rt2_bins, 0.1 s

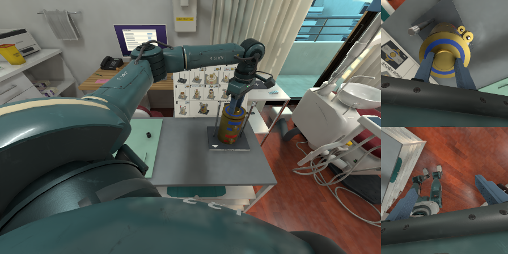R 374 -303 476, 0 0 -100, 0 -100 0, 110. L 546 221 193, 0 -1 -100, -100 7 0, 39. Base. Head 42 45. Camera 90 55 532, 52 47 -71, 67 -74 0

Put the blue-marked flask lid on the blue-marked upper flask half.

0 128 128 128 128 128 128 0 128 128 126 128 128 128 182 128 128 128 128 128
